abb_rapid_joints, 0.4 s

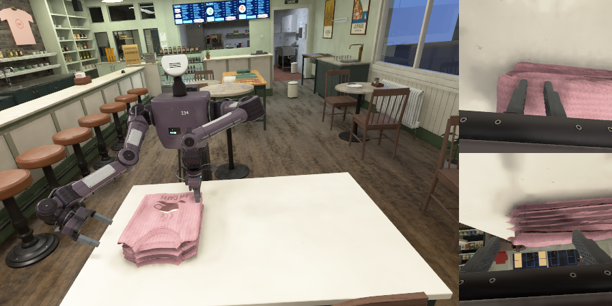R joints 61 -4 54 42 4 -116 -117, 649 -214 99, -7 82 -57, -100 -8 0, 108. L joints 109 31 -116 116 -69 7 87, 405 107 80, 0 0 -100, 100 7 0, 24. Torso joints 686. Base. Camera 1385 358 752, -90 -8 -42, -6 100 -7
T_ROB_R: MoveAbsJ [61.2,-4.3,54.2,42.0,4.5,-115.7,-117.5], vmax, fine, tool0;
T_ROB_R: g_MoveTo 108.0;
T_ROB_L: MoveAbsJ [108.8,31.5,-115.8,116.4,-68.7,7.4,86.8], vmax, fine, tool0;
T_ROB_L: g_MoveTo 24.2;
Set_torso [685.7];
Set_base [0.0,0.0,0.0];

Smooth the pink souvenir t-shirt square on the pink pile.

T_ROB_R: MoveAbsJ [61.3,-4.2,54.2,41.8,4.5,-115.6,-117.4], vmax, fine, tool0;
T_ROB_L: MoveAbsJ [108.6,31.5,-115.9,116.3,-68.7,7.4,86.6], vmax, fine, tool0;
Set_base [0.1,0.0,0.0];
